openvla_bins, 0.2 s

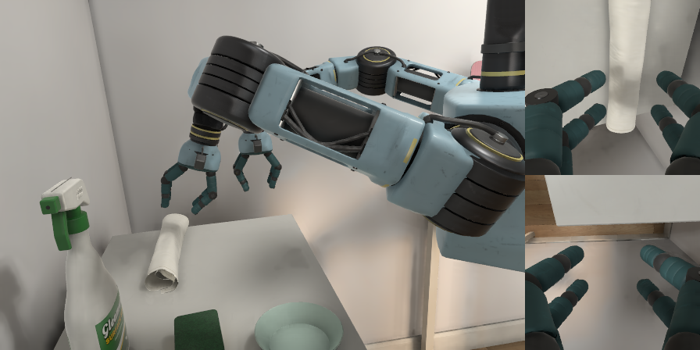R -11 19 1004, 7 95 30, -99 10 -9, 49, tips 19 -33 131, 19 33 131, -19 32 131, -19 -33 131. L -151 58 815, -26 93 25, -96 -21 -18, 45, tips 19 47 131, 19 -14 131, -19 -14 131, -19 48 131. Base. Camera 399, -7 -95 -29

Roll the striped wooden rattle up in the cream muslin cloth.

128 128 128 128 128 128 114 128 128 128 128 128 128 128 128 128 128 128 128 144 119 127 128 128 128 100 128 128 128 128 128 128 128 128 128 128 128 128 128 128 128
